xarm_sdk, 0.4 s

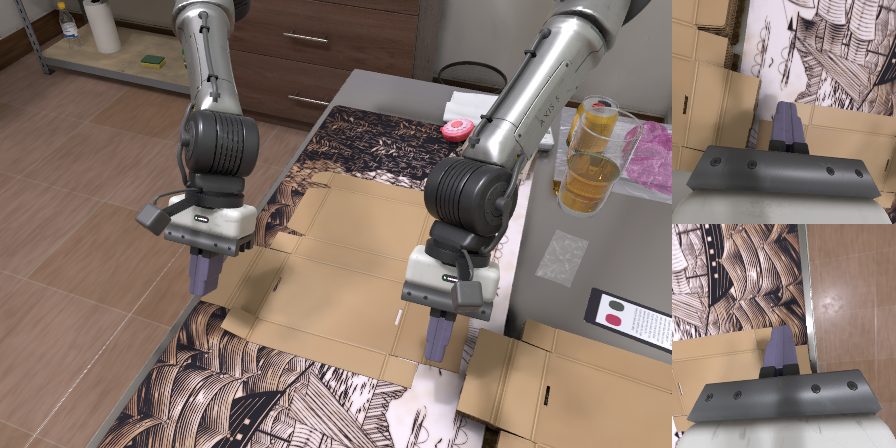R 791 -143 74, 54 -1 -84, -1 -100 0, 0. L 794 149 75, 54 0 -84, -1 -100 0, 0. Base. Camera 1160 151 605, -68 -22 -70, -31 95 0
right.set_servo_cartesian([790.9, -142.8, 74.3, -179.9, -32.8, -0.7])
right.set_gripper_position(0)
left.set_servo_cartesian([793.7, 149.3, 74.6, -179.8, -32.9, -0.8])
left.set_gripper_position(0)
base.move(0.0, 0.0, 0.0)

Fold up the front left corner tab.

right.set_servo_cartesian([790.8, -146.1, 74.7, -180.0, -32.9, -0.7])
right.set_gripper_position(1)
left.set_servo_cartesian([793.5, 145.9, 74.0, -179.8, -32.9, -0.7])
left.set_gripper_position(3)
base.move(-0.1, -2.0, 0.0)
